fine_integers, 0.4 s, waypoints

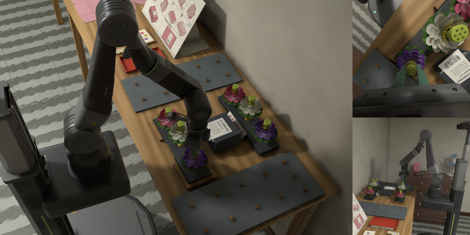R 411 -119 930, 0 0 -100, 59 81 0, 25. Base. Camera 65 -868 2060, 23 61 -76, 94 -34 0
41127,-11922,92966,9740,29840,37,2542,0,0,0

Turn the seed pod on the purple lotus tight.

41075,-11906,92742,20550,23723,16,1341,-2,-15,-4
